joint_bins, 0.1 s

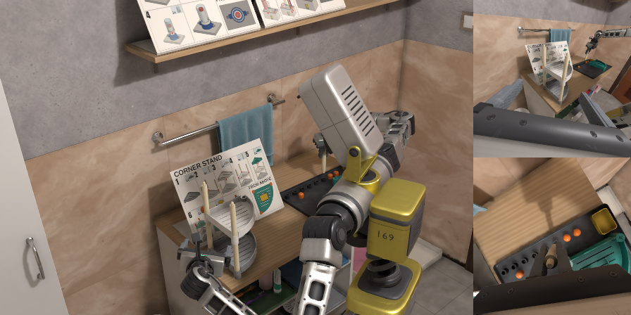R joints 67 88 -76 86 -102 65 39, 416 -597 136, 27 -21 -94, -62 -78 0, 17. L joints -19 50 44 116 -55 76 -64, 356 320 293, 48 -84 -24, -88 -45 -17, 110. Torso joints 410. Base. Camera -363 1192 1171, 50 -73 -47, -84 -54 -6

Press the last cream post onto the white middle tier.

133 129 134 137 128 139 126 0 128 128 128 128 128 128 128 255 128 128 128 128
